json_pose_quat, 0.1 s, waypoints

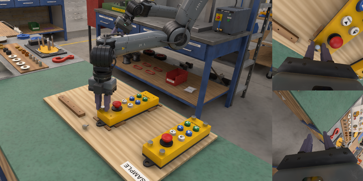R 489 -117 184, 52 15 -84, 77 35 53, 38. L 426 448 73, 1 0 -100, -98 20 -1, 24. Base. Camera 239 1216 565, 7 -88 -47, -99 -10 5
{"right": {"position": [0.489, -0.117, 0.184], "rotation": [0.180, 0.531, 0.800, 0.214], "gripper": 0.038}, "left": {"position": [0.426, 0.448, 0.073], "rotation": [0.002, -0.631, 0.776, -0.003], "gripper": 0.024}, "base": [0.000, 0.000, 0.000]}

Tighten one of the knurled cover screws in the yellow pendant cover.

{"right": {"position": [0.489, -0.117, 0.183]}, "left": {"rotation": [0.000, -0.805, 0.593, -0.002]}}
